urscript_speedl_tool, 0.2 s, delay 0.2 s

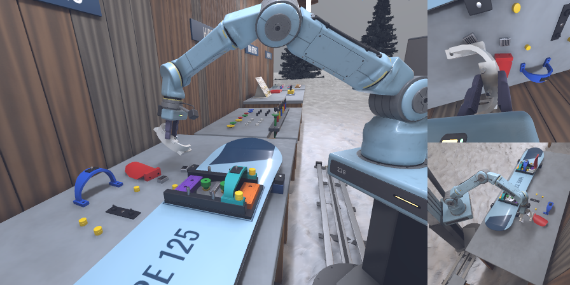R -162 177 681, -22 97 -10, -34 -17 -92, 28. Base. Camera 325, -2 30 95, 100 7 0

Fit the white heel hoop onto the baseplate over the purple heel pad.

speedl(in_tool([0.084, 0.086, -0.012, -0.21, 0.21, 1.23]), a=5)
rq_move(188)
set_base([0.000, 0.000, 0.00])
